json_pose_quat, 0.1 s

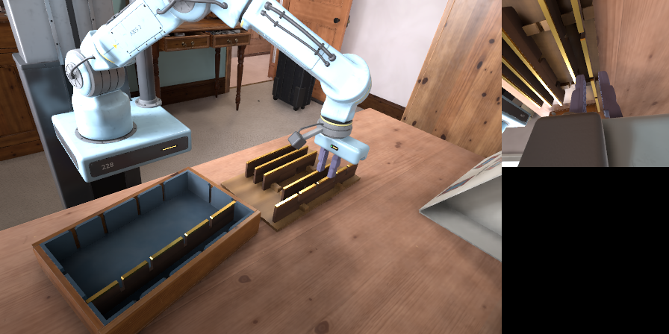R 623 281 86, 0 0 -100, 100 3 0, 18. Camera 938 -234 460, -60 57 -56, 64 77 9
{"arm": {"position": [0.623, 0.281, 0.086], "rotation": [0.001, 0.695, 0.719, 0.000], "gripper": 0.018}}

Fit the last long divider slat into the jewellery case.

{"arm": {"position": [0.623, 0.281, 0.082]}}
